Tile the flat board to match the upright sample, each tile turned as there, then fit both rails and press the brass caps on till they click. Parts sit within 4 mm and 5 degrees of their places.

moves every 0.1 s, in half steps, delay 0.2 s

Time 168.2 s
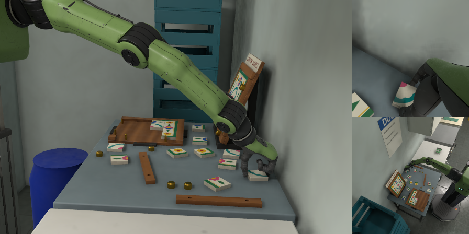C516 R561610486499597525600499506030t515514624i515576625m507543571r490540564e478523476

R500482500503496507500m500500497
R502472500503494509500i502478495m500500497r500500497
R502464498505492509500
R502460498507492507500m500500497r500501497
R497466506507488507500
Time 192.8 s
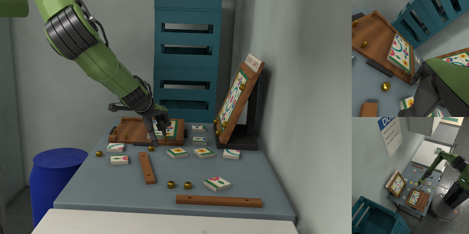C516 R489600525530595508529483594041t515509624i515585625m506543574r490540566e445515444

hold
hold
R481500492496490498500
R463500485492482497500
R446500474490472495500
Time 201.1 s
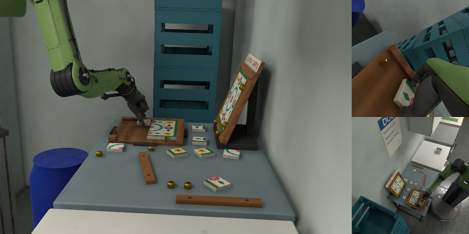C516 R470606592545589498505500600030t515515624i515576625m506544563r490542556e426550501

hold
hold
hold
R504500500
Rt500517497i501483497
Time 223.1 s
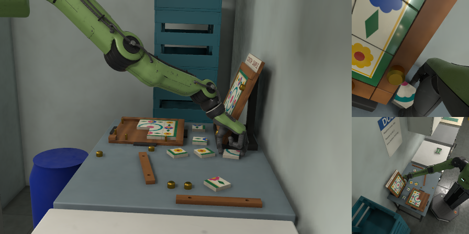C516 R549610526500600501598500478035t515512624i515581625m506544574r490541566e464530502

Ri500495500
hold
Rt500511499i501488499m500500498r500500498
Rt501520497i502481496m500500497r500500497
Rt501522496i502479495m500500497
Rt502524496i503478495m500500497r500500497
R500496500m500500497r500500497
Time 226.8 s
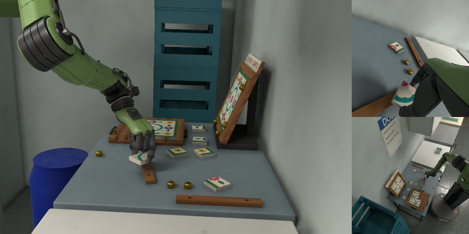C516 R479600485503600501573499431030t515515625i514576625m506545563r490543556e433521439

B500500553
B500500562
B500500570
R500500502 B500500576
B500500581
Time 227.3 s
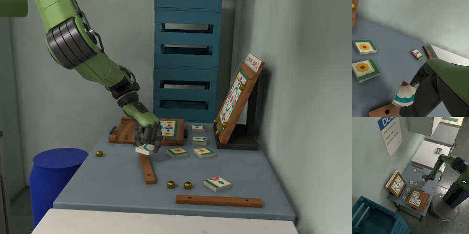C516 R482600506502600502583499445030t514515624i514576625m506545563r490543556e443521452

B500500583
B500500583
B500500582
B500500579
B500500574
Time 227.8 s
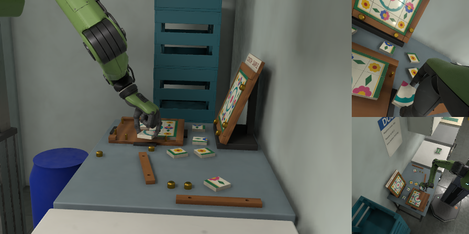C516 R478600541502600502596499471030t514515624i514576625m506545563r490543556e456521477

B500500567
B500500558
B500500548
R499498497 B500500537
B500500525
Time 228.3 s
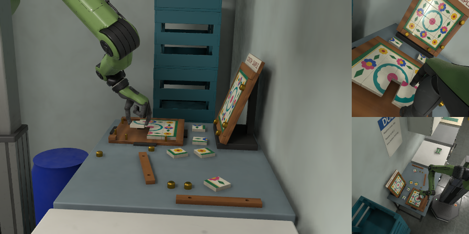C516 R467600569501600503600499494030t514515624i514576625m506545563r490543556e461521502

B500500513
R500500497
hold
R501500498
hold
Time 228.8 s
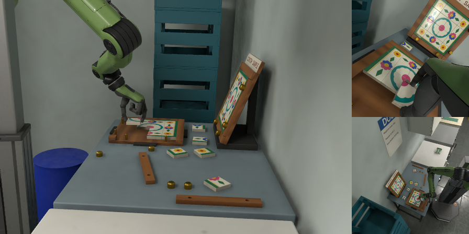C516 R463600575501600503600499501030t514515624i514576625m506545563r490543556e461521510

hold
hold
R508514486500504500500
R517530473499508502500
R514538478498508503500
R505532494496504502500
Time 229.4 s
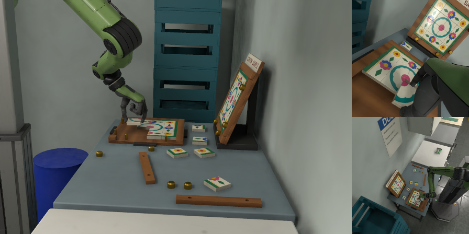C516 R464600574501600503600499500030t514515624i514576625m506545563r490543556e461521510

R499518509t502523495
R499506512
R500500510
hold
hold
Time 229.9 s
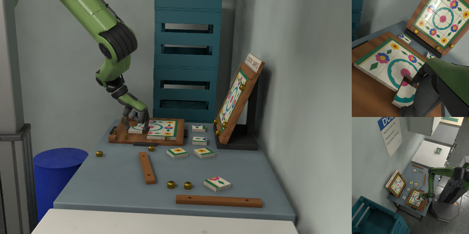C516 R465607572499600501600501496030t514515624i514576625m506545563r490543556e458524509

hold
hold
Rt503518497i503484497
Rt501506500i501494500
Rt500499500i500501500
R499500502t500498500i500502500
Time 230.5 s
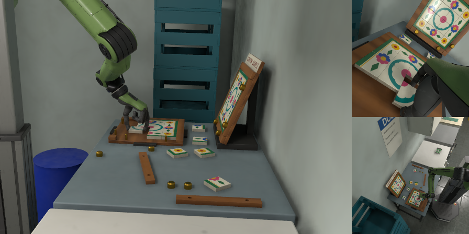C516 R466607572500600501600500496031t514515624i514576625m506545563r490543556e458524510

Rt500497500i500503500
Rt500496500i500504500
Rt501494500i500507500m500499505r500498504
Rt501496500i500505500m500498507r500497506
Rt501498500m500498508r500498508
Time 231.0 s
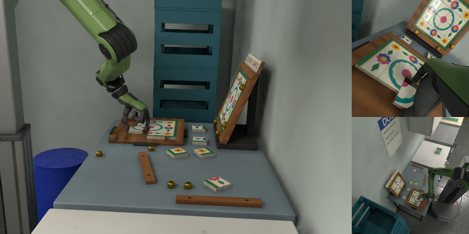C516 R465607573500600501600500496037t513510624i514581625m506545563r490543556e458524510

Rt501500500i501501500m500500506
R498498499m500501504r500500504
R498492496
R495484494501498498500
R491482496m500500501r500500501
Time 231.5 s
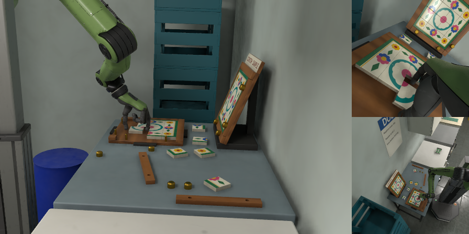C516 R465607573500600501600500496042t515508624i515585625m506543573r490540565e458524510

R483482500500500500500
R460486501498502503500
R438490500494504508500
R428494500492506511500
R434500499493506513500
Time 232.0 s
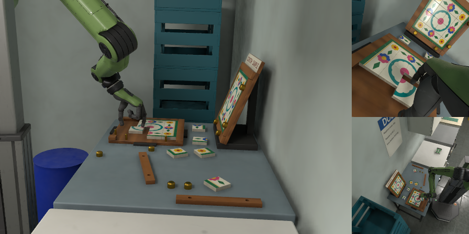C516 R460603572498600500600502496042t515508624i515586625m506543574r490540566e458524509

R451506499495504511500
R468512499497502508500
R484516501498502506500
R496518499
R508512499500500500500
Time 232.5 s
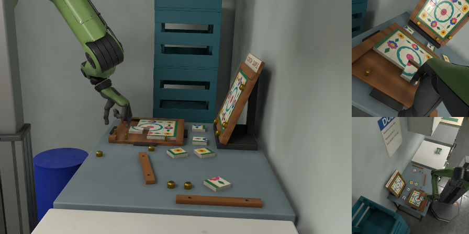C516 R447604572490599496599510492042t515508624i515586625m506543574r490540566e449532508

R517506497501498498500
R524502498501498496500
R526502499501498496500
R524502498502498497500
R521500498502498497500
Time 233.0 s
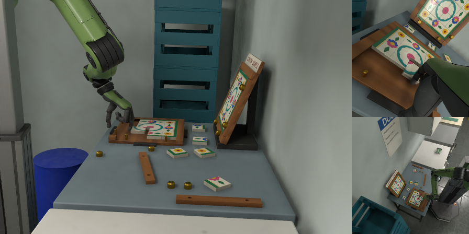C516 R450606571491600496599509493042t515508624i515585625m506543574r490540566e450531508

R516500499502500497500
R508500499
hold
hold
R494494501i499504500
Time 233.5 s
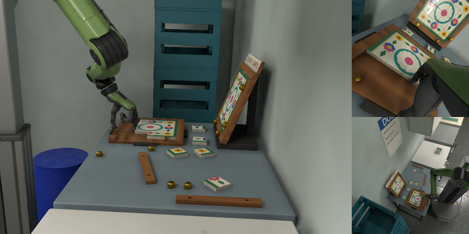C516 R454606571493600497600506494040t515508624i516582626m506543574r490540566e452529508

R486488502499500502500i499505500
R484482501
R488480499500500500500i500501500
R497478498501500498500i500499500
R501480498502498497500
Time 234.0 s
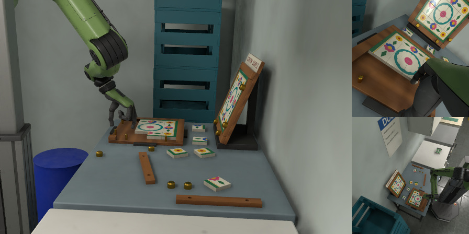C516 R452604571493600497600507494042t515508624i515587626m506543574r490540566e452529508

R503488500
hold
R499500502
hold
hold
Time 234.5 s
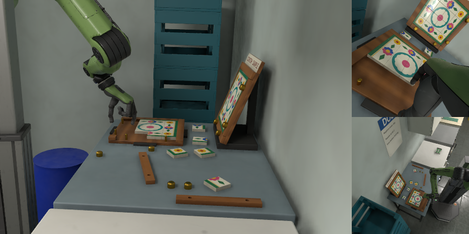C516 R452600571494600498600505495042t515508624i515586626m506543574r490540566e454527507

B500500493
B500500485
B500500481
hold
hold
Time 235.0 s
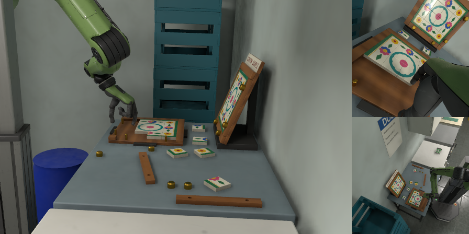C516 R453600569494600498600505492042t515508624i515586626m506543574r490540566e454527506

hold
R502500501500498500500 B500500500
R514500504498490499500
R528500509495482497500
R539498514494472494500
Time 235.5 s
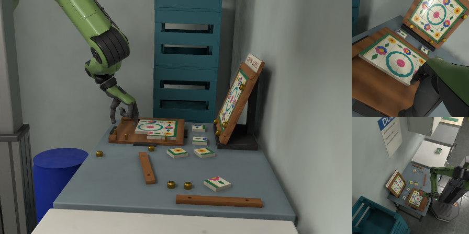C516 R454600568494600498600505492042t515508624i515586626m506543574r490540566e454527504

R546498518493466493500
R549498520493464493500
R548498522491464492500
R549498520491464492500
R551498521491464492500
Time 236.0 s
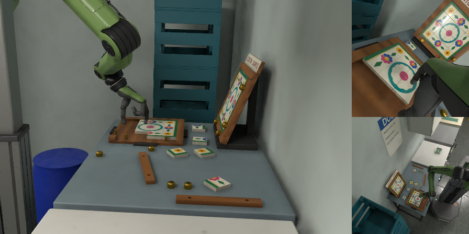C516 R465600571501600491598500518042t515508624i515586626m506543574r490540566e461521506

R551498521491464492500
R551498524491464492500
R551498524491464492500
R551498524491464492500
R554498524491464492500
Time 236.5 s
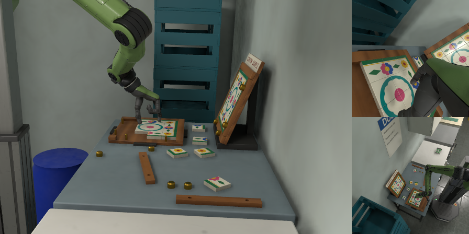C516 R478600577512598485587497549042t515508624i515586626m506543574r490540566e469514511

R556498525491464492500
R556498525493464493500
R557500526493464493500
R557500526491464492500
R557500526491464492500
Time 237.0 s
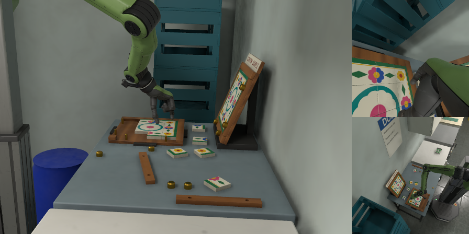C516 R493600583524596483567497574042t515508624i515586626m506543574r490540566e474507516

R558500524493464493500
R561500524493464493500
R562500522494464491500
R559500520494464491500
R558500517497464491500
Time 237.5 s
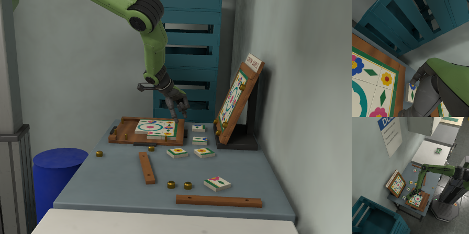C516 R508600589536592485540499592042t515508624i515586626m506543574r490540566e477503521

R557498516498464492500
R550498512499468490500
R541498508501474491500
R524500504501484496500
hold
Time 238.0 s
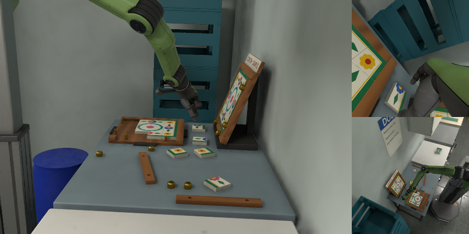C516 R523600592546589495511500599042t515508624i515586626m506543574r490540566e477505524

R500500500
hold
R500504500
R499526502499502494500
R498550503499502490500
R495554504
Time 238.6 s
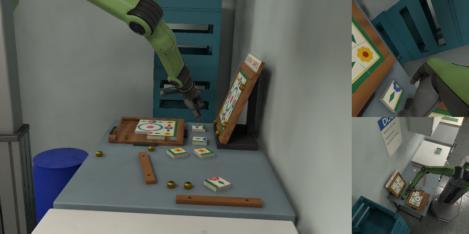C516 R525600593547588498506499600042t515508624i515586626m506543574r490540566e476506524

R498542503501500496500
R501522503
hold
hold
hold
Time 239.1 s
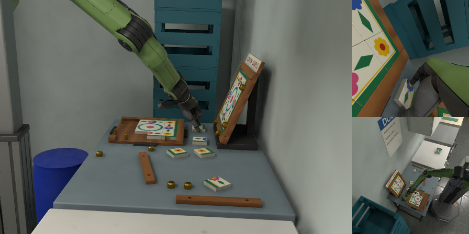C516 R524611593552586497507499600042t515508624i515586626m506543574r490540566e468519527

hold
hold
R498498499
hold
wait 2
R499500502t500505500i500496500
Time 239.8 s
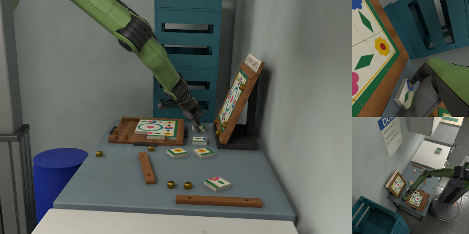C516 R524610593552586497507499600042t515508624i515586626m506543574r490540566e468519527

hold
Ri500496500
Rt500503500i500495500
Rt500503500
Rt500503500i500495500
Rt500504500i500499500
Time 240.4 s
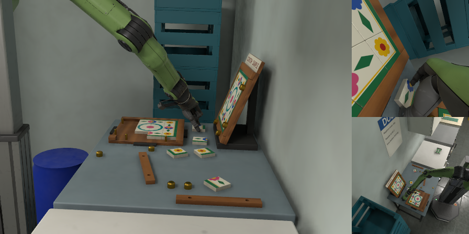C516 R524610593552586497507499600034t515513624i515581626m506543574r490540566e468519527

Ri501496500
Rt501511499i502488498m500500498r500500498
Rt501519497i502479496m500500497r500500497
R500498500t502521496i502478495m500500497
R500494500502500501500t502523495i502478495m500500497r500500497
R500484500m500500497r500500497
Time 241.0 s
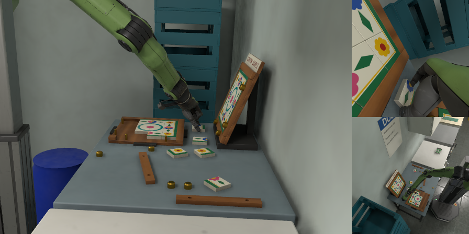C516 R524610593552586497507499600030t515515624i515577625m506544572r490540564e468519527

R500472500499500502500m500500497
R500464500t501522496m500500497r500500497
R500460500498500503500
R496466499498504503500m500500497r500501497
R488480499497512501500
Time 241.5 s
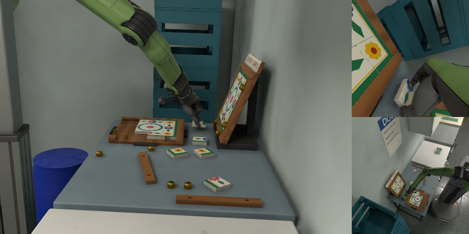C516 R524605593551586497507499600029t515516624i515577625m506544567r490540560e472514525

R479492496497522501500m500500497r500501498
R469496492497530501500
R464496488498536499500
R458498484498538499500m500501499r500501499
R456498480500538500500
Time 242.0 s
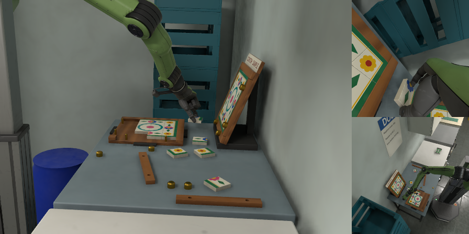C516 R520601592548587487523501597029t515516624i515577625m506544564r490541557e475508524

R454498475500538500500
R453498474501538498500
R452498471499538497500
R451498470499538497500
R449500469501538498500
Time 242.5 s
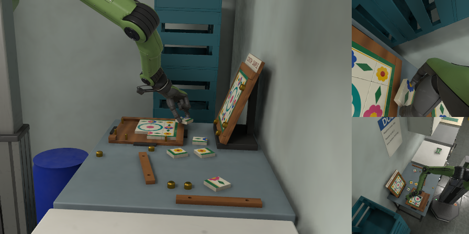C516 R508600586542586472555501584030t515516624i515577625m506545563r490542556e473510521

R447500467500538500500
R446500466500538500500
R446498466500538500500
R446500466500540500500
R444500465498540499500
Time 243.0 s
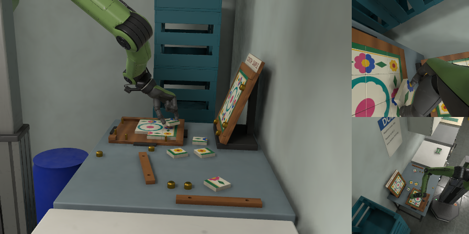C516 R495600577531586460579499561030t515516624i515577625m506545563r490542556e468517519

R444500465498538499500
R444498465498538499500
R441500466501538498500
R441500466501538498500
R439500465499538497500
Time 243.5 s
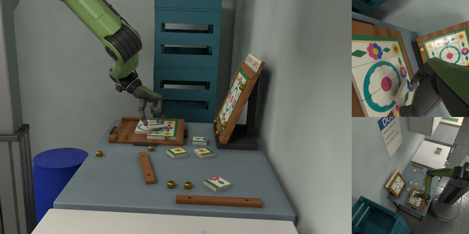C516 R480600568517586452595498531030t515516624i515577625m506545563r490542556e461525517

R442498469499536497500
R446498474499532497500
R463500480499524497500
R482500491498512499500
hold
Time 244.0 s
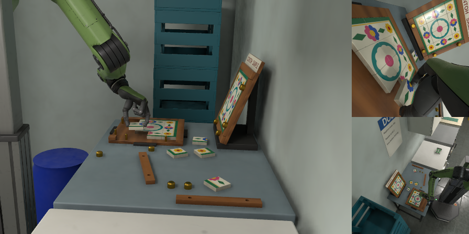C516 R466599560504586449600496500030t515516624i515577625m506545563r490542556e453533515

hold
hold
hold
R498520499498502503500
R500538500496502507500
R500540500496502507500
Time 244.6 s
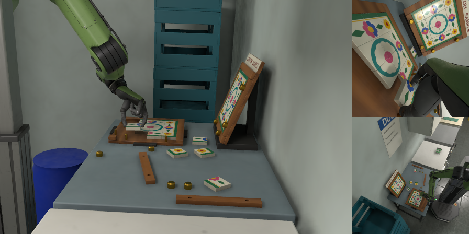C516 R464600559502586449600496497030t515516624i515577625m506545563r490542556e451534515

R501530503499502504500
R500516507503500502500
R499506512
hold
hold
